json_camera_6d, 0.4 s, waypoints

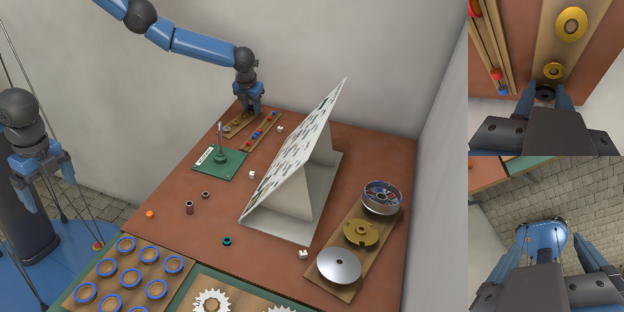R -417 83 849, -1 78 62, -53 52 -67, 94. L 63 -169 1313, 17 56 81, -85 -33 41, 36. Base. Camera 704, 1 -79 -62
{"right": {"position": [-0.417, 0.083, 0.849], "rotation": [0.848, 0.335, -0.410, -0.529, 0.521, -0.670], "gripper": 0.094}, "left": {"position": [0.063, -0.169, 1.313], "rotation": [-0.499, 0.758, -0.421, -0.851, -0.335, 0.405], "gripper": 0.036}, "base": [0.000, 0.000, 0.000]}

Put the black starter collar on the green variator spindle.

{"right": {"position": [-0.417, 0.082, 0.849], "rotation": [0.848, 0.335, -0.410, -0.529, 0.521, -0.670], "gripper": 0.094}, "left": {"position": [0.063, -0.175, 1.308], "rotation": [-0.500, 0.757, -0.421, -0.850, -0.335, 0.406], "gripper": 0.000}, "base": [0.000, 0.000, 0.000]}
